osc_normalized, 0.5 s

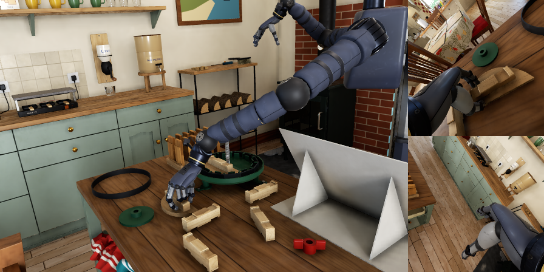R 530 -302 489, 0 0 -100, 100 0 0, 96, tips 15 -12 123, 21 106 124, 4 106 125, -13 107 122, -28 104 102. L 576 586 33, 0 0 -100, -49 -87 0, 43, tips 15 -18 124, 24 -76 126, 6 -76 126, -10 -40 66, -21 -40 60. Base. Camera 62 1389 560, 44 -85 -30, -90 -44 -7

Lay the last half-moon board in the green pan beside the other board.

[0.000, 0.000, 0.000, 0.000, 0.000, 0.000, -1.00, 0.000, 0.000, 0.000, 0.000, 0.000, 0.000, 0.000, 0.000, 0.000, 0.000, 0.000, 0.000, 0.000, 0.000, 0.000, 0.000, 0.001, -0.011, 0.000, 0.000, 0.000, 0.83, 0.000, -0.071, 0.001, 0.001, 0.071, -0.004, 0.000, 0.099, -0.005, 0.000, 0.000, 0.000, 0.000, 0.000, 0.000, 0.000, 0.000, 0.000]
